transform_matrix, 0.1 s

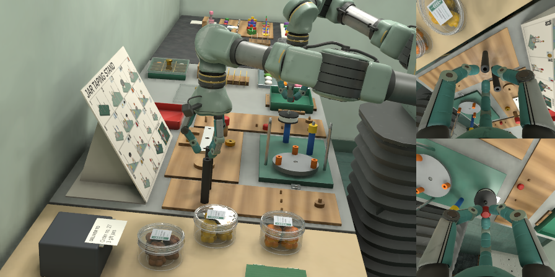R 391 -217 938, 0 0 -100, -24 -97 0, 15, tips 0 -15 146, 14 8 147, -13 8 146. L 626 168 925, 0 0 -100, 100 -5 0, 28, tips 0 22 146, 19 -11 146, -19 -11 146. Base. Camera 651 1430 1462, -2 -93 -38, -100 0 6
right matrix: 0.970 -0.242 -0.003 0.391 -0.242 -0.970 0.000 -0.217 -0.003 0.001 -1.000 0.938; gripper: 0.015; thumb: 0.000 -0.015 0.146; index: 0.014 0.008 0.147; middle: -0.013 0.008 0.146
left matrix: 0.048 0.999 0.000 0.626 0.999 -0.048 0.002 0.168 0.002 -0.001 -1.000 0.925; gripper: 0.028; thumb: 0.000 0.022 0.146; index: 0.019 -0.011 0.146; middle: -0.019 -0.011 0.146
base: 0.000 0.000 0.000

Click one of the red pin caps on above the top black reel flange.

right matrix: 0.970 -0.242 -0.003 0.391 -0.242 -0.970 0.000 -0.217 -0.003 0.001 -1.000 0.931; gripper: 0.000; thumb: 0.000 -0.008 0.143; index: 0.004 0.002 0.142; middle: -0.004 0.003 0.141
